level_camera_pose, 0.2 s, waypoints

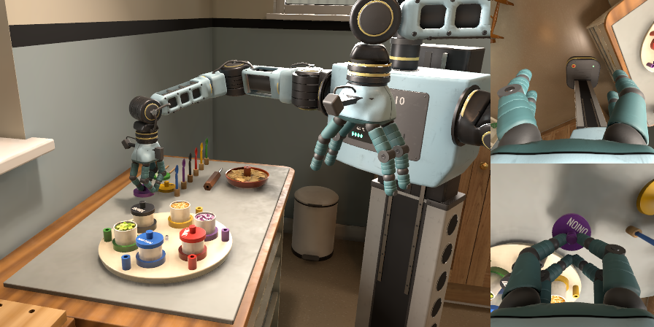R -262 474 1148, -1 100 0, 52 1 86, 9, tips 18 -13 130, 19 12 131, -19 5 130, -19 -5 130. L 176 226 626, 0 100 0, -68 0 74, 112, tips 19 66 131, 19 -66 131, -19 -66 131, -19 66 131. Base. Camera 561, 1 33 94, 100 -2 0
R435618537499600500552501586009t500500500i500500500m500500500r500500500 L544557407500600500432500574112t500500500i500500500m500500500r500500500 B500500500

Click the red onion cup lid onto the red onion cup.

R447612526500600500539500592000t500520491i500470482m500474482r500526482
